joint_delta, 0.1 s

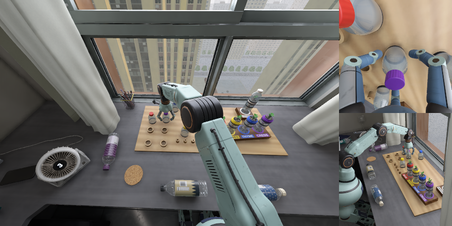R joints -22 53 55 -5 63 78, 591 247 51, 0 0 -100, 58 -81 0, 67, tips 0 -41 147, 36 21 146, -36 21 146. Torso joints 204. Base. Camera 55 212 691, 67 1 -74, 2 -100 0

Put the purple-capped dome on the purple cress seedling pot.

R500500500500500500482t500507500i493496500m507496500
